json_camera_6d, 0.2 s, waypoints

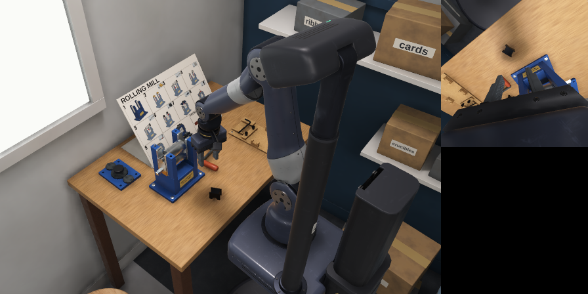R -41 40 1405, -4 71 70, -81 39 -44, 49. Base. Camera 1171, 0 -73 -68
{"arm": {"position": [-0.041, 0.040, 1.405], "rotation": [0.581, 0.586, -0.565, -0.813, 0.386, -0.436], "gripper": 0.049}, "base": [0.000, 0.000, 0.000]}

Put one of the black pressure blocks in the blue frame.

{"arm": {"position": [-0.036, 0.058, 1.418], "rotation": [0.705, 0.506, -0.497, -0.709, 0.481, -0.516], "gripper": 0.049}, "base": [0.000, 0.000, 0.000]}
